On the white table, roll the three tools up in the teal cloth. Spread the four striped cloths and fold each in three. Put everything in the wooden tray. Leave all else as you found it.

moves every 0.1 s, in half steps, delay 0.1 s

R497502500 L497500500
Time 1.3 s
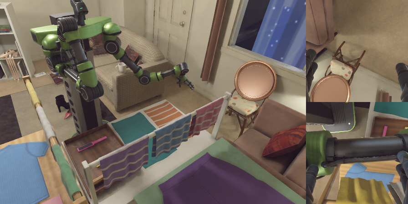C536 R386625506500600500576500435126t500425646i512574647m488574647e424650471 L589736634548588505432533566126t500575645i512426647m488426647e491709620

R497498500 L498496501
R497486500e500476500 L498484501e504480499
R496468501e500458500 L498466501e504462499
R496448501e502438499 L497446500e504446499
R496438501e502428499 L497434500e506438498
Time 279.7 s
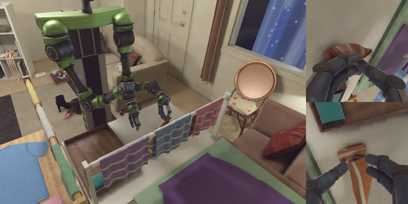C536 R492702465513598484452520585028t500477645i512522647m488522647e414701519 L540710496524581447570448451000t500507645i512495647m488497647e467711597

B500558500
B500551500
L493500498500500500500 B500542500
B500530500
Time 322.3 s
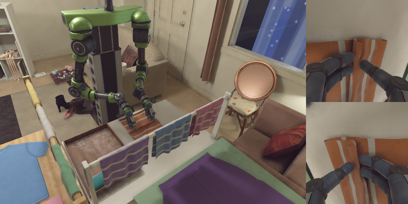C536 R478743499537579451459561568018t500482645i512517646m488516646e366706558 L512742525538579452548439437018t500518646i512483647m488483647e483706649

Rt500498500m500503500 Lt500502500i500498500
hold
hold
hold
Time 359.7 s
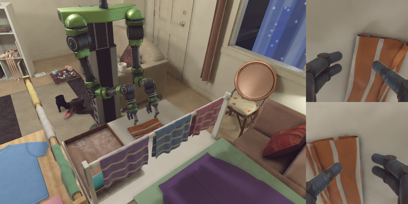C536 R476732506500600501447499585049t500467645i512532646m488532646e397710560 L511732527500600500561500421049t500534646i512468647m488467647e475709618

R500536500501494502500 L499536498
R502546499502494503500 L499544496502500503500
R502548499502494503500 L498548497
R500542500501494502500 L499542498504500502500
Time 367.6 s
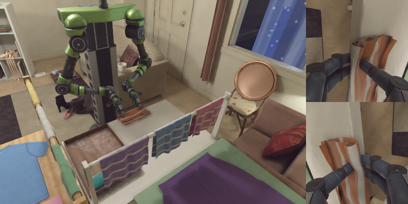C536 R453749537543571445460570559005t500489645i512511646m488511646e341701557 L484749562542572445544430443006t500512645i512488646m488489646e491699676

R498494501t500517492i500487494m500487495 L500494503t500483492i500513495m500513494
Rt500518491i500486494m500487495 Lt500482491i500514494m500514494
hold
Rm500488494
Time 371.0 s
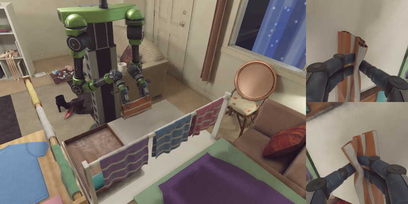C536 R467708518529587461459548578000t500492644i512508645m488507645e370710571 L499708542530587461553451431001t500509644i512491645m488491645e469710652

R517484476 L517484476
L507492489501500502500
hold
hold
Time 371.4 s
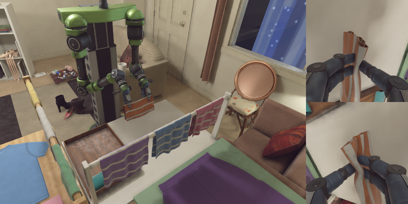C536 R470706515528588463461546580000t500492644i512508645m488507645e376711570 L501706539529588462554453430001t500509644i512491645m488491645e469710646

hold
R500502500
hold
B501497500
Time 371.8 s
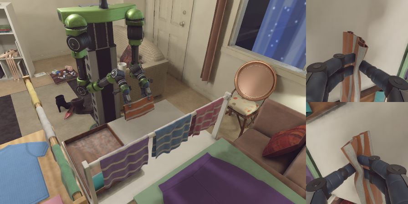C536 R470706515528588462461546580000t500492644i512508645m488507645e376711570 L501706539529588462554453430001t500509644i512491645m488491645e469710646

B502488500
B504474500
R493502498502500499500 L495500497 B507460500
B509448500
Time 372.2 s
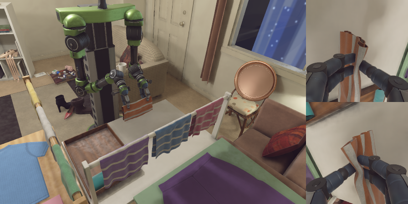C536 R464706509528588462461547579000t500492644i512508645m488507645e370711563 L496706533528588462554453430001t500509644i512491645m488491645e463711639

L493500495502500499500 B510440500
L499502498 B510437500
B510439500
B509444500
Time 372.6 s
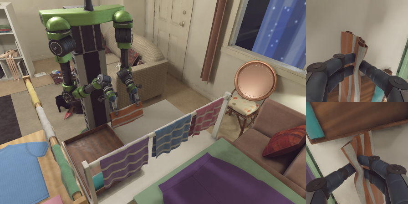C536 R446706489528588463461546580000t500492644i512508645m488508645e353711544 L478706513529588463554453430001t500509644i512491645m488491645e445711621

L501502504 B508453500
R502502503 B506465500
B504479499
hold
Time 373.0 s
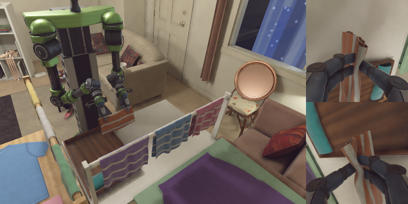C536 R435706477529588463461546580000t500492644i512508645m488508645e342711533 L466706501529588463554453430001t500509644i512491645m488491645e434710610

hold
hold
hold
hold
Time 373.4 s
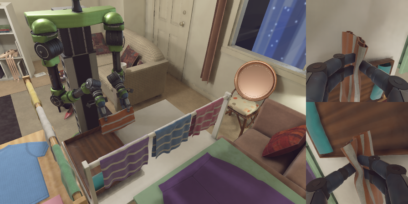C536 R436706478528588463461546580000t500492644i512508645m488508645e342711533 L468706502529588463554453430001t500509644i512491645m488491645e435711609

hold
hold
hold
hold
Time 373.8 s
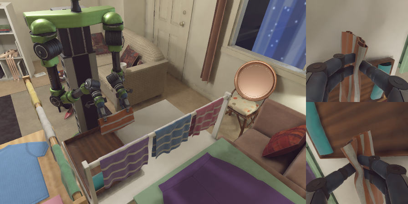C536 R435706478528588463461546580000t500492644i512508645m488508645e342711533 L467706502529588463554453430001t500509644i512491645m488491645e435711609

R493500485 L493502485
R488502466498502501500 L488502466500502500500
R482500438 L482502438500504503500
R478502418500504503500 L478500418
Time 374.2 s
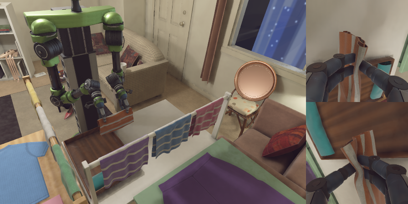C536 R434706473528588462461546580000t500492644i512508645m488508645e343711533 L466706498528588463553453430001t500509644i512491645m488491645e435711605

R474500403498506504500 L475500405500504503500
R475500397498506504500 L475500397500504503500
R476500396498506504500 L478500398498506504500
R479500399497506502500 L480500398498506504500
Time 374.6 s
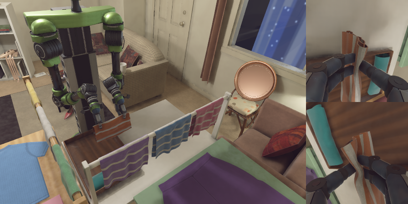C536 R431706457525589461463545581000t500492644i512508645m488508645e348711531 L462706482526589462553454428001t500509644i512491645m488491645e436711589

R483500398497506502500 L483500398498506504500
R486502399495504504500 L486500399497504502500
R488504398495504504500 L489504399497504502500
R490510398495504504500 L490510398495504504500
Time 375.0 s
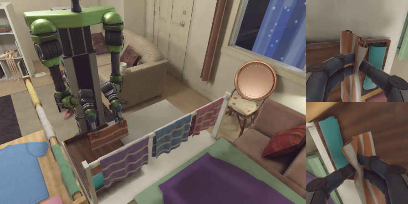C536 R429706441522589460464546581000t500492644i512508645m488508645e354711526 L460706465523589461551455427001t500509644i512491645m488491645e436708575

R493516398495504504500 L495516397
R497522400494504505500 L499522399494502502500
R500528400 L502528399494502502500
R501530402492504503500 L503532403494502502500
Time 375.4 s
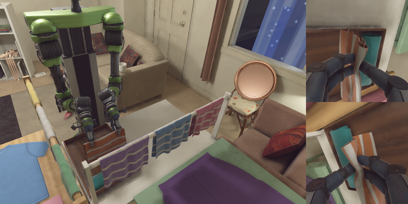C536 R428709424519588457464547581000t500492644i512508645m488508645e359710519 L460709448521589459551454427001t500509644i512491645m488491645e437704563

R504528415 L504528415494502502500
R503524433 L503524433
R502514460 L503514459496502501500
hold
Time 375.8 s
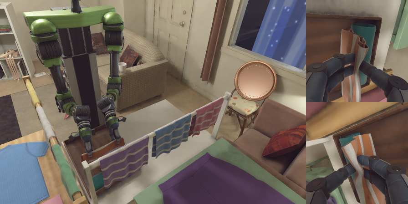C536 R429713411518588455465548580000t500492644i512508645m488508645e363708513 L460713436520588457551453428001t500509644i512491645m488491645e437701555

R500502497498500501500
hold
hold
hold
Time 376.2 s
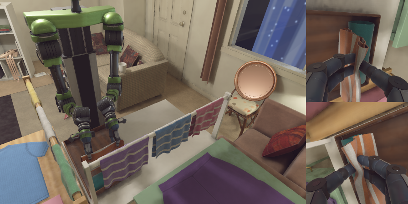C536 R429714411517588455465548580000t500492644i512508645m488508645e363708513 L460713435520588456551452428001t500509644i512491645m488491645e437700555

hold
L500502503
L501502504
R500498503
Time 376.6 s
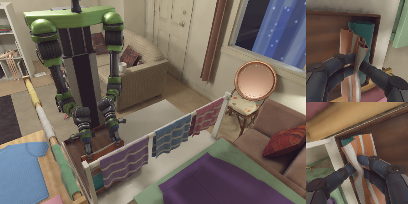C536 R429714411517588455465548580000t500492644i512508645m488508645e363708513 L460714435520588456551452428001t500509644i512491645m488491645e437700555

L501500504
hold
L500500503
hold
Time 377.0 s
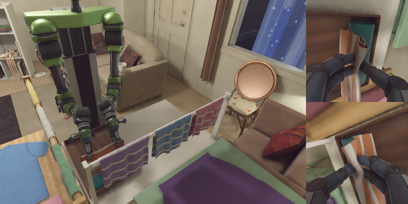C536 R429713411517588455465548580000t500492644i512508645m488508645e363708513 L460714435520588456551452428001t500509644i512491645m488491645e437701555

hold
R503508498 L503508498
R507516492 L507514492
R512526486497500500500 L513524487
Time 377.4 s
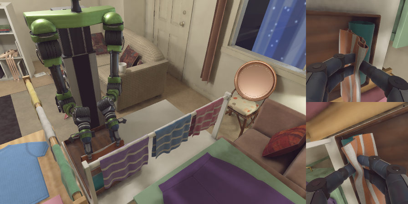C536 R429714410517588455465548580000t500492644i512508645m488508645e363708512 L461714435520588456551452428001t500509644i512491645m488491645e437700555

R513532484496500498500 L513532484497500500500
R510536490 L511536488496500498500
R505534496498500497500 L506536495
R497534505495500497500 L499534506495500497500
